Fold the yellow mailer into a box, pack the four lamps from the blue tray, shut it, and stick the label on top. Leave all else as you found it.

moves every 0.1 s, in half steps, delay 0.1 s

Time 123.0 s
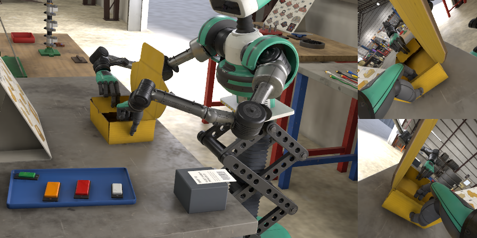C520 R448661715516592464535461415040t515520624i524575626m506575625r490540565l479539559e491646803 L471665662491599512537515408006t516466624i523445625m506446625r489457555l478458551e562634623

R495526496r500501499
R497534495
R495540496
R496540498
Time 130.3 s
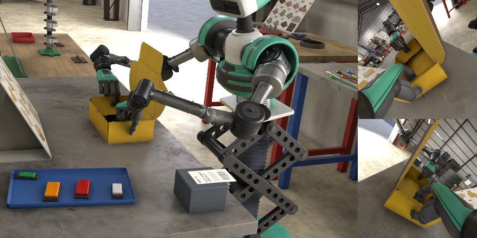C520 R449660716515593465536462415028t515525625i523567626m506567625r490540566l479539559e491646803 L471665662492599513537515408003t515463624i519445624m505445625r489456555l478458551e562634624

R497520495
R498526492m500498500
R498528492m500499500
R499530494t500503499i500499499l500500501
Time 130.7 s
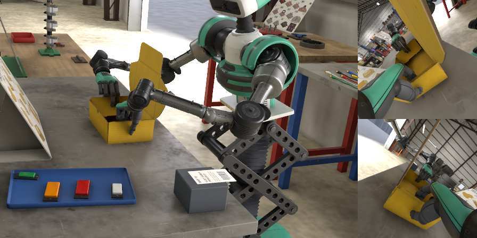C520 R449661716516590459535456417027t515524625i523567626m506566625r490540565l479539559e492648803 L471665662492599512537515408003t515463624i519445624m505445625r489456555l478458551e561634624

R499530494502500496500
Rt500504500i501500500
R499528494m500500501
Rt500503500m500499500
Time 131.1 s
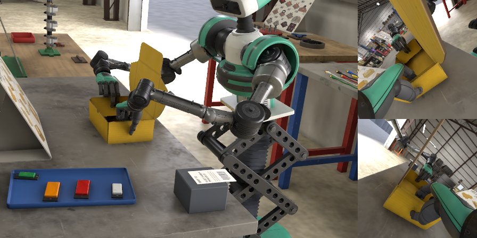C520 R448662716515590458536456418028t515524625i524567625m506567625r490541564l479539560e492648803 L471665662492599513537515408003t515463624i519445624m505445625r489456555l478458551e561634624

Rt500507498i499498499m500497499r500499500l500500498
Rt500506499m500497499r500500499
R501530490t500503500i500499500m500499500l500500499
R502534487t500500501i501501501m500501501r500500502l500500501
R502538485t500499500i501502500m500502500r500500502l500500502
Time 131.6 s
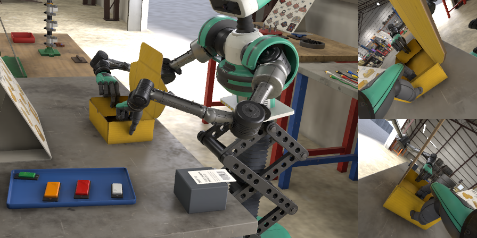C520 R449662716514590459536456417028t515523625i524567625m506566625r490543562l478539558e492648803 L471665662492599513537515408003t515463624i519445624m505445625r490456555l478458551e561634624

R503540482t500499500i500503500m500503500r500499503
R505542481i500503500m500503500r500498504
R507542477t500499499i500504500m500504500
Rt500496499i500508500m500510500r500497506
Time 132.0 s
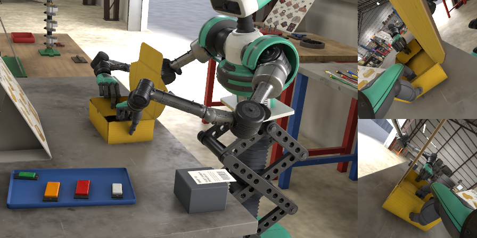C520 R449662714513590458536456418038t515517625i524570625m506570625r490544559l478539560e493648802 L471665662492599512537514408003t515463624i519445624m505445625r490456555l478458551e561634624

R506540483m500508500r500498507l501500500
Rm500504500
Rt500502500r500498509
Rr501498510
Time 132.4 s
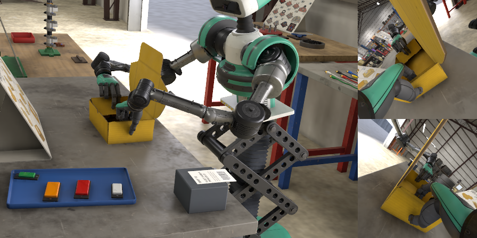C520 R449662713513590458535456418050t515513624i524578625m507578625r490543557l479539560e493649802 L471665662492599512537514408003t515463624i519445624m505445625r490456555l478458551e561634624

Rt500503500r501498512
Rt500504500r500498513
Rr500499514
Rt500505500r499500514
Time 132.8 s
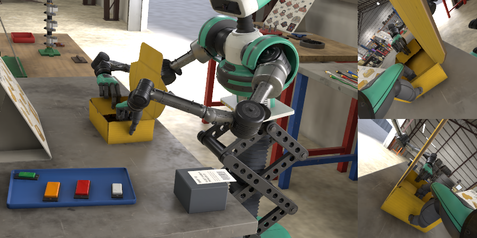C520 R449662713513590457535456418049t515513624i524578625m507578625r490541559l479539560e493649802 L471665662492599512537514408003t515463624i519445624m505445625r490456555l478458551e561634624

Rt500504500i499499500m500499500r500499512
Rt500507499i499497500m500497499r500499507l500500499
R503534486509496492500t500508499i499496500m500496499r500500505l500500498
R502522492517496494500r500500504
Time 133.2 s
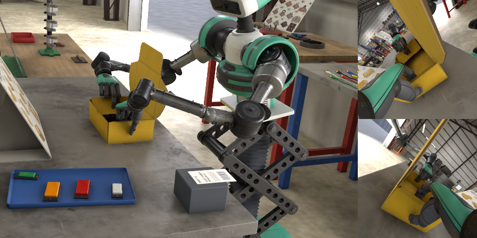C520 R449662713513590458535456418048t515514624i524577625m507576625r490541559l478539560e493648802 L471665662492599512537514408003t515463624i519445624m505445625r490456555l478458551e561634624

R500508496522498498500l501500498
R499496498521498499500t501508500i500497500m500497500
R499492498517498501500i500496500m500496500
R497496499516498504500i500496499m500495499
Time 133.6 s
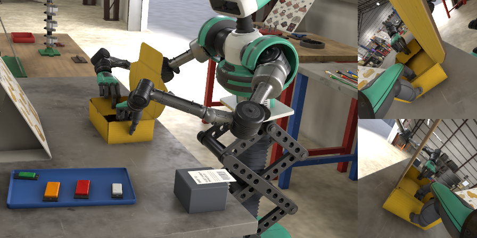C520 R449661715512595470537468413039t515520624i523574625m506574625r490540562l479539557e490645802 L471665662492599513537515408003t515463624i519445624m505445625r490456555l478458551e562634624

R494500501516500504500t500505499i500495499m500495499
R495504503516500504500t500506499m500495499
R495506503515500505500i500496500
R493506504515500505500
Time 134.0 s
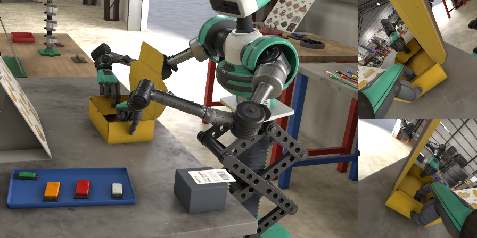C520 R449661716508598481538479410032t515524624i523571625m507571625r490541563l479539557e488642801 L471665662492599513537515408003t515463624i519445624m505445625r490457555l478458551e562634624

R493504504512500504500t500503500
hold
hold
hold
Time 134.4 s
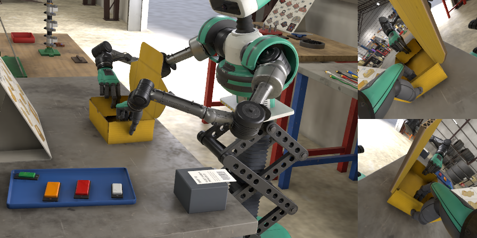C520 R448661717505599487538486409028t515528624i524571625m507571625r490541563l479539557e487641801 L471665662492599513537515408003t515463624i519445624m505445625r490456555l478458551e562634624

hold
hold
R496502498 L496504498500500500500
hold
Rt500502499i500495499m500495499 L496504498
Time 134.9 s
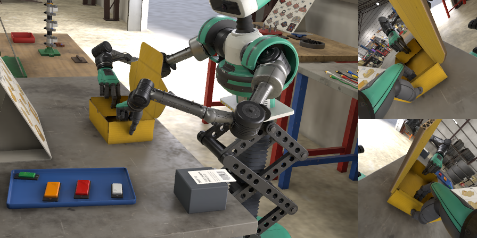C520 R448661717506599487538486409027t515528624i523570625m507570624r490541563l479539557e487641801 L471665662491599512536514408003t515463624i519444625m505445625r490457556l478458551e562634624

hold
hold
hold
R498506501 L505524497503498493500
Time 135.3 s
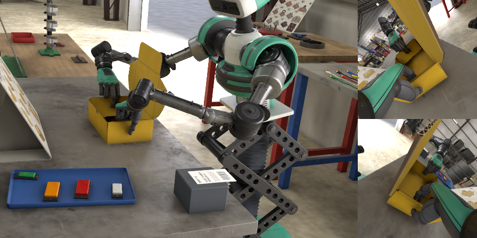C520 R448661716505599487538486409025t515528623i524568625m507568624r490541563l479539557e487641801 L471665662491599512536515408003t515463624i519444625m505445625r489457556l478458551e562634624

R498506504 L510542497504498491500
L511544496501498490500
L510546497501498490500
hold
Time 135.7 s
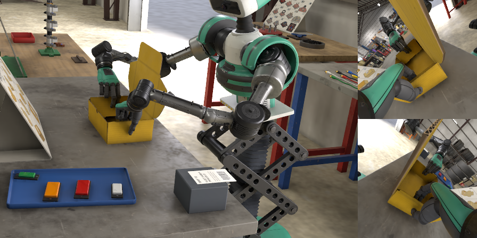C520 R448661717505599487538486409024t515530623i524568625m507568625r490541563l479539557e487641801 L471665662492599513537515408003t515463624i519445624m505445625r489456556l478458551e561634624

hold
hold
hold
R496502498 L496502498500500500500
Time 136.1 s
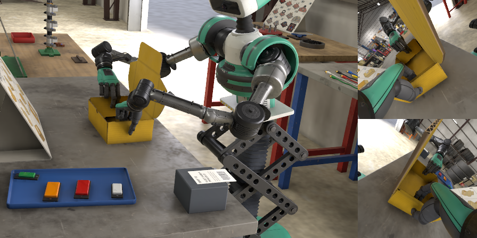C520 R448661717505599487538486409023t515530623i524568625m507568624r490541563l479539557e487641801 L471665662491599513537515408003t515463624i519445624m505445625r489456556l478458551e562634624

hold
Rm499497500
Rt500502500i500498500
Rt500503500i500497500m500497500r500500499l500500499
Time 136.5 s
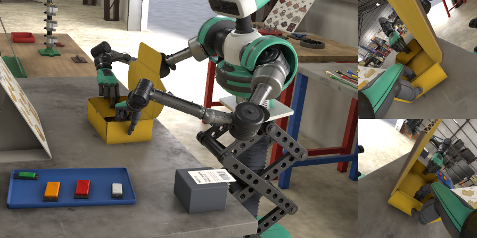C520 R448661717505599487538486409022t515530623i524567625m506567625r490541563l479539557e487641801 L470665661491599512537515408003t515463624i519444625m505445625r489457556l478458551e562634624

Rt500503500m500496499 L502504499
Rt500505499i499495499m500495498 L506518499501498495500
R500504500t501506499i499495499m500494499 L512538497504498491500
Rt501507499i499494499r500501499 L514544496
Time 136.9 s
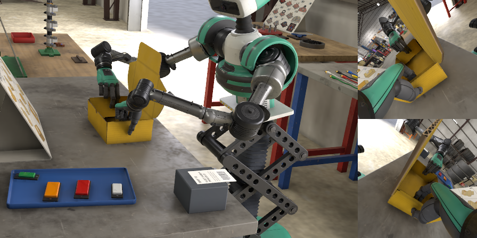C520 R448661717505599487538486409019t515532623i524566625m506566625r490540562l479539557e487641801 L470665661491599513537515408003t515463624i519445625m505445625r489457556l478458551e562634624

Rt501507498i499494498m500493498l500501499 L512546497501500490500
Rt501508498i499492498m500492497
Rt501510497i499492498m499491497
Rt501511497r500500499
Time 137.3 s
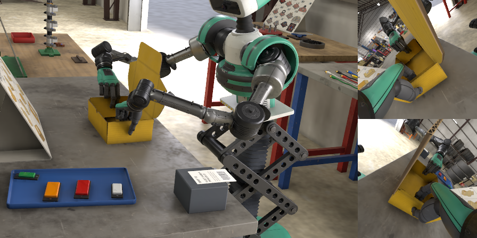C520 R448661717505599487538486409016t515533623i523564625m507565625r490541561l478540556e487641801 L471665662491599513537515408003t514463624i519445625m505445625r489456556l478458551e562635624

Rt501512496i499492498m499491497l501500499
Rt502513496i499491498m500490497
Rt502515495i499490497m500489496
Rt502511497i500493498m500492497
